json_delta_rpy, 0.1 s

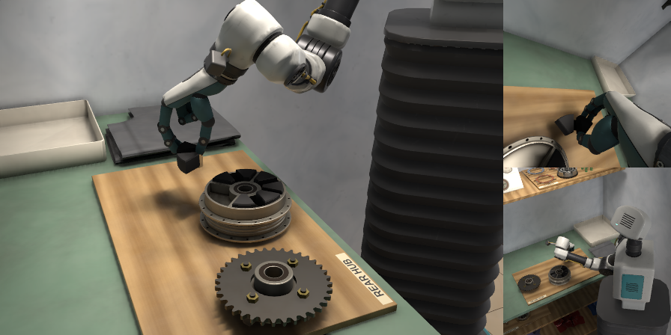R 426 -450 122, 0 -1 -100, -1 -100 1, 26, tips 15 25 124, 24 67 125, 7 67 125, -10 40 58, -22 41 52. Base. Camera 1164 -125 471, -86 -25 -44, -28 96 0

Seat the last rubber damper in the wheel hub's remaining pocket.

{"arm": {"position": {"x": 9.4, "y": 14.1, "z": 2.0}, "rotation": {"roll": 0.0, "pitch": 0.1, "yaw": 3.2}, "grip": 0.12}}
